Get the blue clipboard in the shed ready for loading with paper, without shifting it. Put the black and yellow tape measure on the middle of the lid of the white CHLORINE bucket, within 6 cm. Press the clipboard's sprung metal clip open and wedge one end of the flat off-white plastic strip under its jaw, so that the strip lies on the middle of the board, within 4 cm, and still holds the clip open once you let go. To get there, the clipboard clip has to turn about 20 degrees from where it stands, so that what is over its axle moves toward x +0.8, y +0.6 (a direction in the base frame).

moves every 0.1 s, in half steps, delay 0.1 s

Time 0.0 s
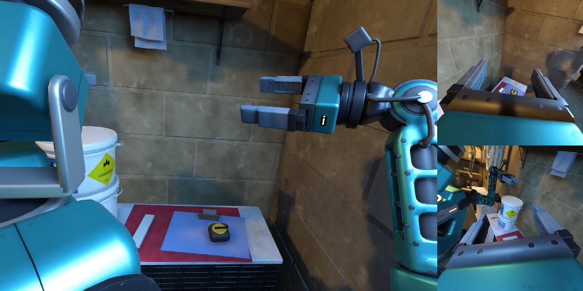C520 R515510345410507543537458583094e564570285 L414513403586507551551501414094e361582375

hold
L507508501499500503500
L518522505498502505500
L534542510497504508500
L547562515495506513500
L559574516493508517500
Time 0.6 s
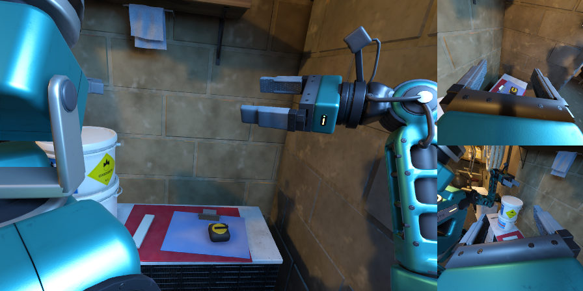C520 R515510345410507543537458583094e564570285 L420520404586512549549502413094e362585374

L563580514493508517500
L563584514493506517500
L563584514493506517500
L563584511495506516500
L563584509494506514500
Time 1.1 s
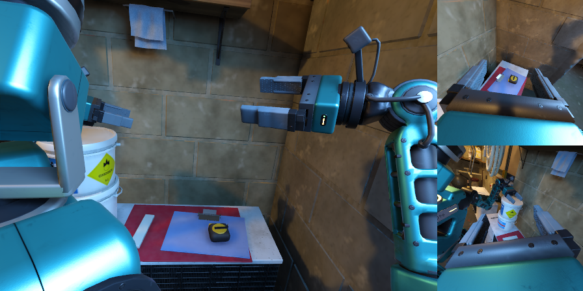C520 R515510345410507544537458583094e564570285 L438542408586529542543504410094e364592369

L562584508493504512500
L561586506495504512500
L560586504495504512500
L560586504493502512500
L560584504493502512500
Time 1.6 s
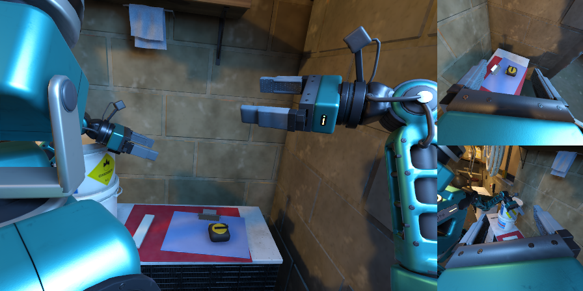C520 R515510345410507544537458583094e564570285 L455566410583542536538503408094e364596365

L560584504493504512500
L560586504493504512500
L561586506494504514500
L561584510493504517500
L560584513492506520500
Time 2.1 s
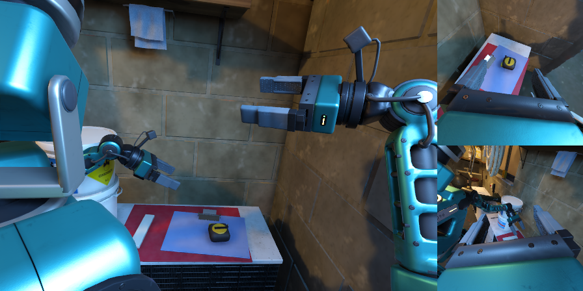C520 R514510345410507544537458583094e564570285 L472590410578555529534502406094e369597369

L560584517490506525500
L562582521489508528500
L561580524490510529500
L559580529490512529500e591506531
L555576531492510529500
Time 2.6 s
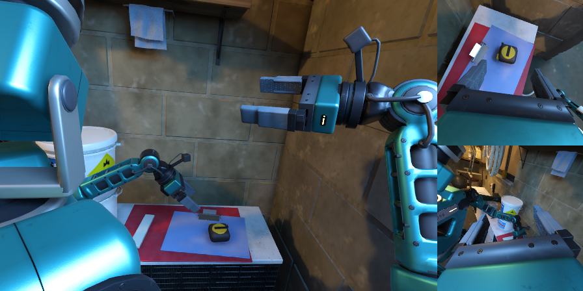C520 R514510345410507544537458583094e564570285 L489613415564575518525501403094e388600379

L552572528493508526500
L541560524495506518500
L528542515498504510500
L516522510
L506508504
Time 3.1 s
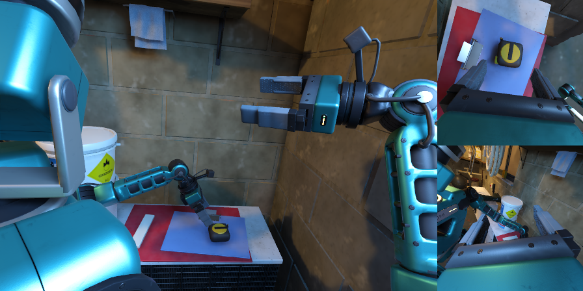C520 R515510345410507544537458583094e564570285 L500629421551585510519500402094e407599383

hold
hold
hold
hold
L508510503
L518522505
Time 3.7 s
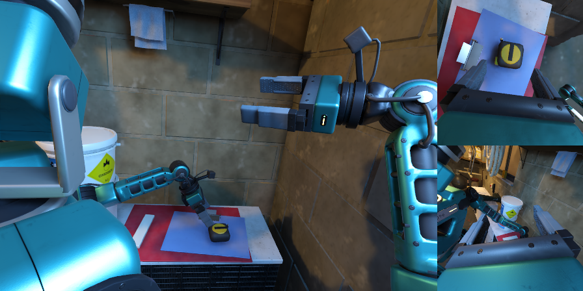C520 R515510345410507543537458583094e564570285 L501630421551585510519500402094e408600383

L528536506498498501500
L535548507
L535554507
L533552508
L528544506
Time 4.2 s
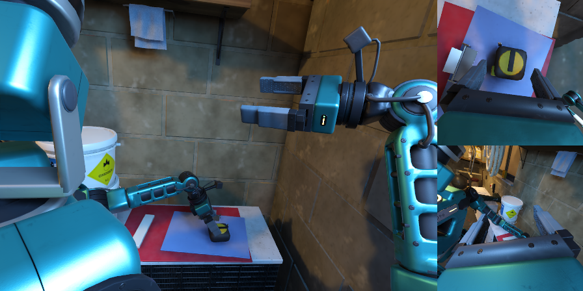C520 R514510345410507543537458583094e564570285 L509642423551586510520499402094e416601382

L522538505
L517530503
L513522503
L507512501
L503504501
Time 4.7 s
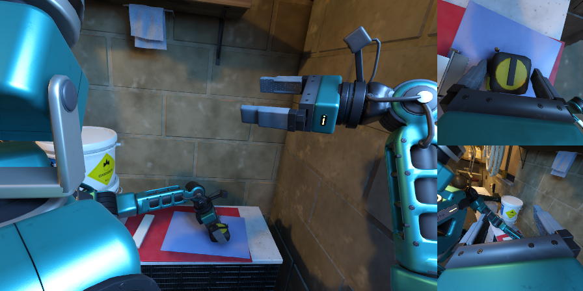C520 R515510345410507543537458583094e564570285 L514650424551586510520499402094e423601380

hold
L500500500500498500474
hold
L500500500500500500500
hold
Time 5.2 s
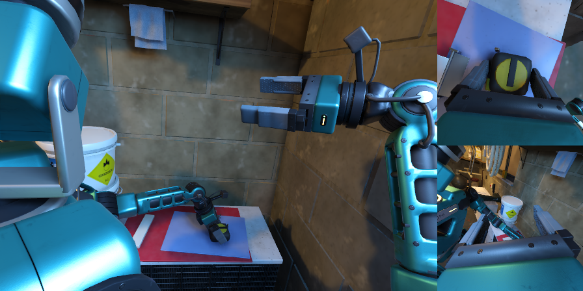C520 R515510345410507543537458583094e564570285 L515650424551585511521500402084e424601380

L500502500
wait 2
L490486498501500502500
L476472496502498504500
L449462492506492508500e453508501
L421462485510488515500e434512497
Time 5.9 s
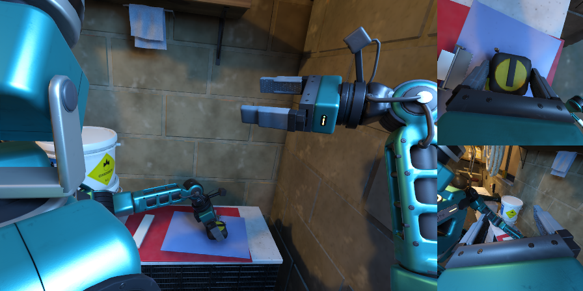C520 R515510345410507543537458583094e564570285 L510647423549586513522502402084e421601381

L404468481511486519500
L396476478511486519500
L392478475510486520500
L394476474510486520500
L396472471507484519500
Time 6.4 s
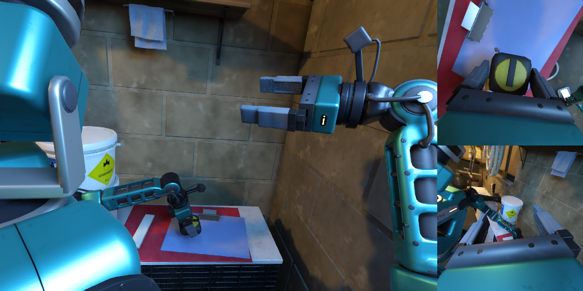C520 R515510345410507543537458583094e564570285 L483639418530591528533517407084e399602380

L397468468506484517500
L399462467503484516500e433480491
L404454467502484513500
L412444465499482512500e436456505
L419436466497482508500e439434517
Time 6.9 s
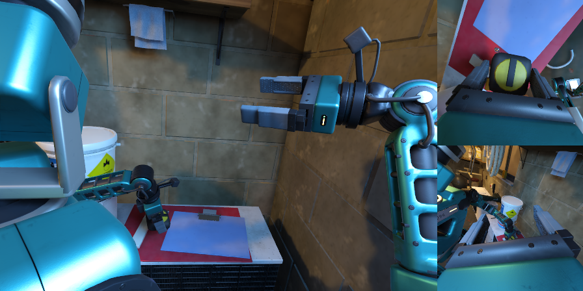C520 R515510345410507543537458583094e564570285 L455629409513593535544526414084e379597378

L429426468494482505500e440420523
L436418469492482502500e449418518
L447408475489482496500e454410516
L458402478489480492500e455398513
L468398485488478490500e459398507
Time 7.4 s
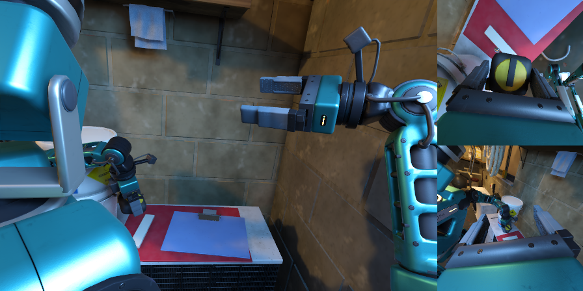C520 R514510345410507543537458583094e564570285 L438607401507595530558521421084e364575382

L472394489489478487500
L479392497490476485500e468420489
L482394504491474482500e477428485
L482396513491472482500e474432475
L480400519493472481500e470408461
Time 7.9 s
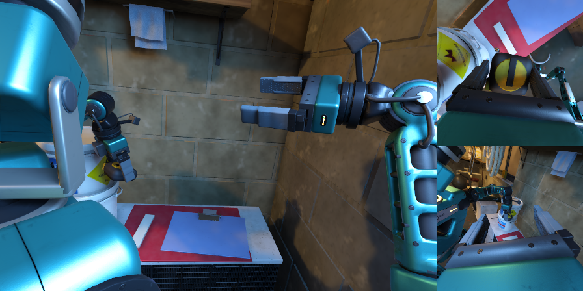C520 R515510345410507543537458583094e564570285 L431578399514596523576505435084e355551381

L477406527498470483500e470396448
L472412534501466484500e477426453
L466424539502464486500e484464468
L459436543504464489500
L451452544506464495500
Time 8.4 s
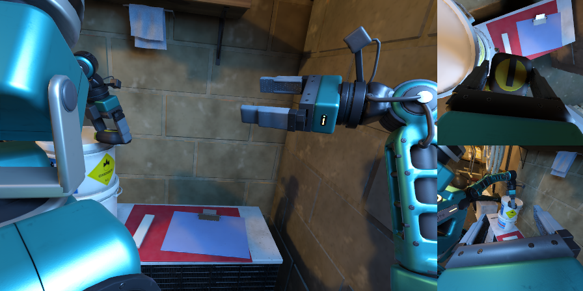C520 R514510345410507543537458583094e564570285 L423555408520594528592491462084e348531370

L445462547509464496500
L440474550510464497500
L433482551510464502500
L429494550509464505500
L425504550510464506500
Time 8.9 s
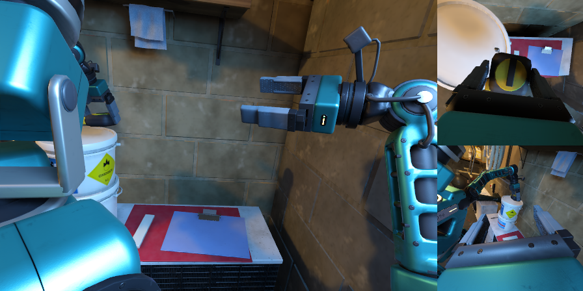C520 R515510345410507543537458583094e564570285 L407547422511591540599491494084e345527363

L422512550511466508500
L420520546512466510500
L427530538510470511500
L439536530507476510500
L457534521505484506500
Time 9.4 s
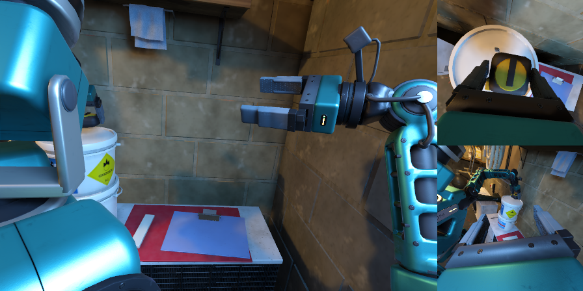C520 R515510345410507543537458583094e564570285 L386553434490587549597498525084e343524356

L477530511502492504500
L491518504502496504500
L498506501
L499500498500500500500
hold
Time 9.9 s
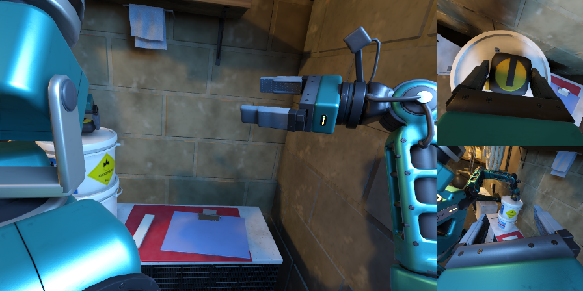C520 R515510345410507543537458583094e564570285 L381559437484585550595500531084e342523355

hold
L502504499
L502510499
L500514500
L500514500500500500510
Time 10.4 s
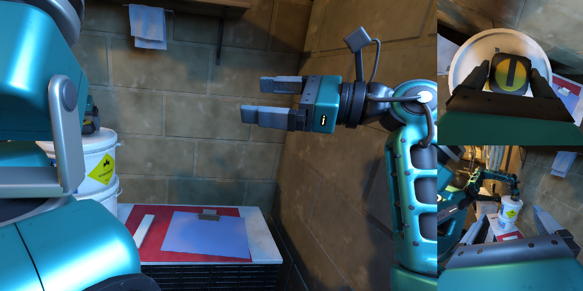C520 R515510345410507543537458583094e564570285 L382560437484586549595500531084e342523354

L502510499
L502504499
hold
hold
hold
L503486492
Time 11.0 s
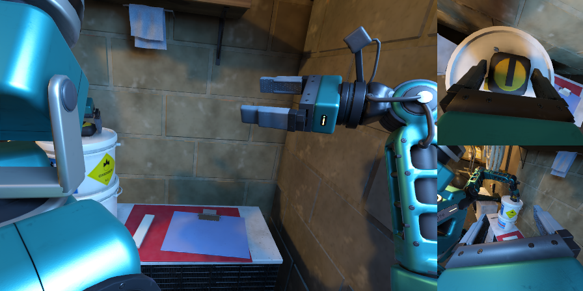C520 R515510345410507543537458583094e564570285 L382562437484585549595500531094e342523354

L506466481
L515444466
L527434455498502501500
L554446451494508501500
L583468450492516502500
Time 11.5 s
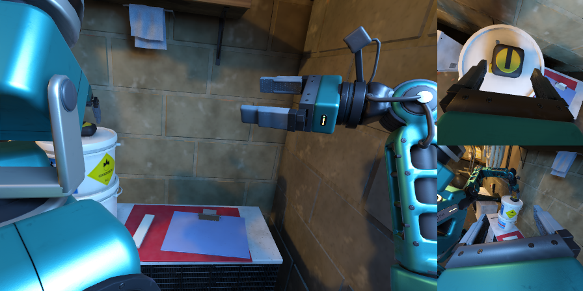C520 R514510345410507543537458583094e564570285 L387549428485586549596500529094e342521353

L598488454489520501500
L600502455489520501500
L600518460490522498500
L600532462493526495500
L593550468494528492500
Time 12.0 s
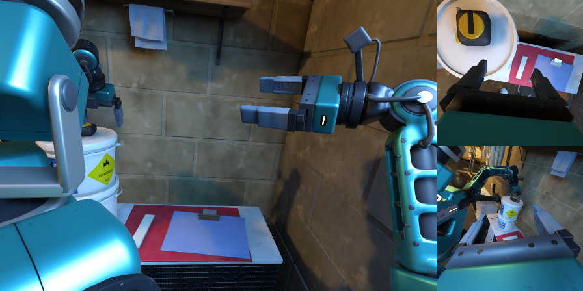C520 R515510345410507543537458583094e564570285 L413549416493590544599503510094e349517363

L584566472494526492500
L574582477496526491500
L564592484499524489500
L548600490500520487500
L535604494500518487500
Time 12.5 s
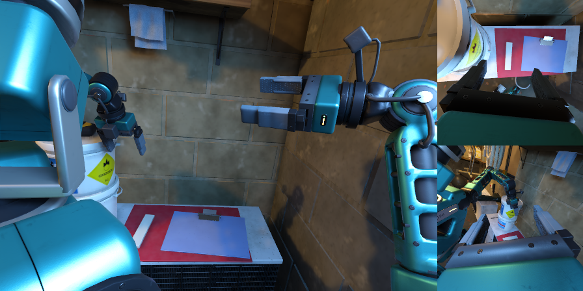C520 R515510345410507544537458583094e564570285 L433570409509591541599496487094e355516372

L524606499501516488500
L518608500502512490493
L509608500501508493500
L502608504501506493487
L495608504500500496500
